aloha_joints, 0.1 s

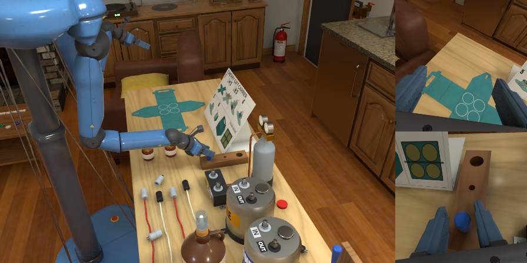R joints 16 -18 100 16 -34 159, 474 -295 81, 76 -6 -64, -8 -100 0, 38. L joints 30 3 137 21 -88 163, 511 373 394, 82 5 -57, 6 -100 -1, 94. Torso joints 777. Base. Camera -236 -1357 1051, 44 71 -56, 83 -55 -5
[0.529, 0.053, 2.399, 0.375, -1.543, 2.848, 1.00, 0.285, -0.314, 1.750, 0.283, -0.591, 2.770, 0.40, 0.777, 0.000, 0.000, 0.000]

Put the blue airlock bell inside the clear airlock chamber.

[0.529, 0.053, 2.399, 0.376, -1.543, 2.848, 1.00, 0.285, -0.317, 1.751, 0.284, -0.590, 2.769, 0.37, 0.776, 0.000, 0.000, 0.000]
